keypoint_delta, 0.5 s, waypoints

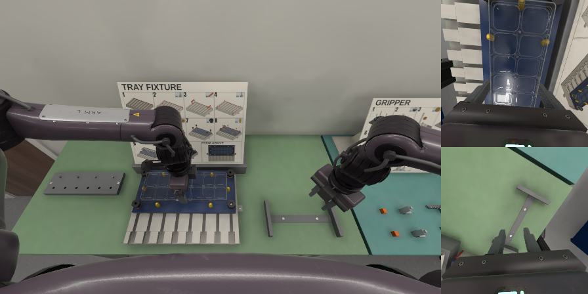R 299 539 191, 0 100 0, 51 0 -86, 38. L -120 579 257, -1 100 0, 1 0 100, 99. Base. Head 0 54. Camera 674, 0 81 58, 100 0 0

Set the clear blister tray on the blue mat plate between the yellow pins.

R499499500500501500500501500 L498502499501500495503500507
